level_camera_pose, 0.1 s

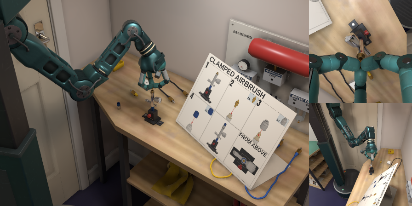R -17 1010 1329, 0 100 0, -96 0 29, 3, tips 0 -10 136, 8 5 136, -9 5 137. Camera 1171, -1 63 77, 100 1 0
R496753582500600500404500529003t500500500i500500500m500500500

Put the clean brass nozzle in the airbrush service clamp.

R496754582500600500404500529002t500513489i482489483m518489482
